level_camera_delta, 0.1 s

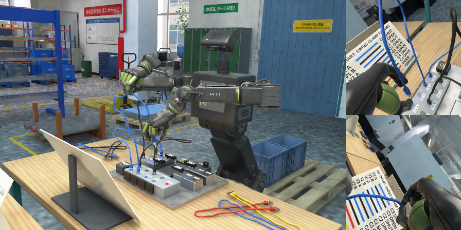R -175 210 1239, -42 83 -37, -16 -47 -87, 0, tips 18 36 107, 19 52 109, 7 45 63, -10 43 56, -22 42 51. L -57 376 1210, -6 97 22, 97 1 24, 34, tips 15 -22 124, 24 -72 125, 6 -72 125, -10 -40 67, -21 -40 60. Base. Camera 612, 1 23 97, 100 -3 0

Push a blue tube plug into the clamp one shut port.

R500500500500500500500t500508496i501493496m500500500r500500500l500500500 L503505504500500500494t500497499i500502500m500501500r500500499l500500500 B500500500
